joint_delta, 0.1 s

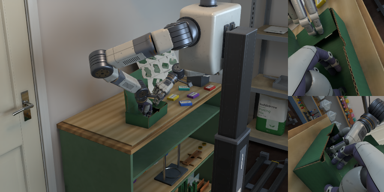R joints -6 36 -24 105 86 -54 -104, 373 -116 69, 36 36 -86, -23 93 29, 41, tips 15 20 124, 24 77 125, 6 74 125, -10 40 66, -21 39 59. L joints 67 27 -125 105 19 -29 46, 358 20 28, 5 8 -100, -27 96 6, 31, tips 15 -24 124, 24 -70 125, 6 -71 125, -10 -40 66, -22 -39 60. Torso joints 889. Base. Camera -677 1542 903, 53 -76 -38, -82 -57 0

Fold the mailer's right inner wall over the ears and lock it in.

R477496491536405561522482t500506499i500496499m500497499r500500497l501500497 L497493487486507495495498t499500500i501503500m500500500r500500500l500500500 T499 B500500500
